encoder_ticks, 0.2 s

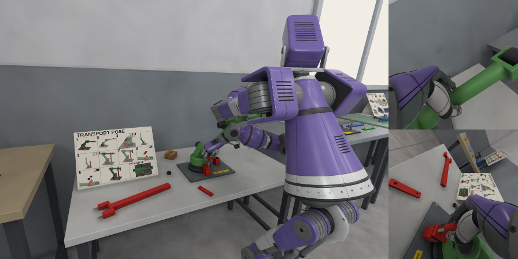R joints 48 1 -57 93 15 -64 -26, 440 161 127, 41 -8 -91, 19 98 0, 14, tips 15 31 124, 23 61 125, 6 59 125, -10 43 56. L joints 91 -1 -66 82 32 -88 71, 549 -152 319, -1 -17 -98, -100 3 1, 30, tips 15 -22 124, 24 -67 125, 6 -67 125, -10 -43 55. Torso joints 462. Base. Camera -475 710 614, 86 -42 -29, -43 -90 4
2599,2055,1398,3111,2215,1321,1753,14,15,31,124,23,61,125,6,59,125,-10,43,56,3081,2032,1297,2984,2411,1042,2855,30,15,-22,124,24,-67,125,6,-67,125,-10,-43,55,462,0,0,2048

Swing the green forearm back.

2622,2048,1409,3071,2238,1341,1736,0,17,46,120,22,50,121,6,54,122,-10,43,56,3107,2027,1274,2949,2427,1061,2876,15,18,-41,119,23,-59,123,6,-60,123,-10,-42,56,462,0,0,2048
